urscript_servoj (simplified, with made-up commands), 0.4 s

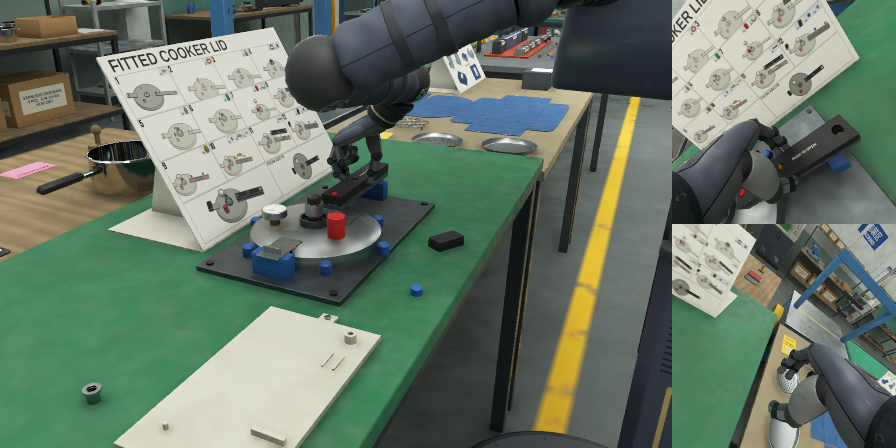R joints 86 102 -79 124 -100 62 -154, 419 -436 312, 0 0 -100, 100 0 0, 40, tips 15 19 124, 24 75 125, 6 74 125, -10 40 66, -21 39 60. L joints 62 30 -96 112 23 -85 99, 477 68 74, 0 0 -100, -99 -14 0, 34, tips 15 -22 124, 23 -70 125, 6 -70 125, -10 -42 56, -22 -42 51. Torso joints 815. Camera -139 1005 457, 53 -75 -39, -82 -58 -1
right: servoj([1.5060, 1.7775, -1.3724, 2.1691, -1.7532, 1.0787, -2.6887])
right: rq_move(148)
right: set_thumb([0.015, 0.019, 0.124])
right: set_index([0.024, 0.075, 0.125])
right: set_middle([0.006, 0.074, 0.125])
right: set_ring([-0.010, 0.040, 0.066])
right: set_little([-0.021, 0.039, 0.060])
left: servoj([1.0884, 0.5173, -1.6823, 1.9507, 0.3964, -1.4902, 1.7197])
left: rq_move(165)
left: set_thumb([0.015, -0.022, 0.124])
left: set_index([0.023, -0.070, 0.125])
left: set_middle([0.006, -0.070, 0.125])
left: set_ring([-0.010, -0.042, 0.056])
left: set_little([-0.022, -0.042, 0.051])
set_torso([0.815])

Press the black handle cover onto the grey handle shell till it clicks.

right: servoj([1.5043, 1.7673, -1.3732, 2.1601, -1.7552, 1.0802, -2.6879])
right: rq_move(147)
right: set_ring([-0.010, 0.040, 0.065])
left: servoj([1.0655, 0.5106, -1.6916, 1.9153, 0.3746, -1.4615, 1.7202])
left: rq_move(204)
left: set_thumb([0.018, -0.056, 0.112])
left: set_index([0.021, -0.051, 0.120])
left: set_middle([0.005, -0.053, 0.118])
left: set_little([-0.021, -0.041, 0.051])
